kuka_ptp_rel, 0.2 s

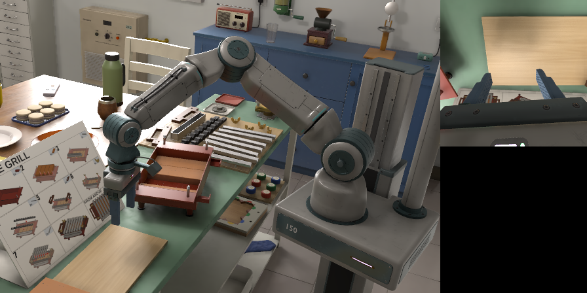R joints -100 -58 -120 91 -54 64 60, 466 -389 114, 0 0 -100, 92 40 0, 74. Torso joints 501. Base. Camera 1155 413 802, -72 -54 -43, -63 78 7

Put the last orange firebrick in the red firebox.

PTP_REL {A1 -6.71, A2 -2.23, A3 -0.97, A4 -5.76, A5 -0.01, A6 1.86, A7 2.87}
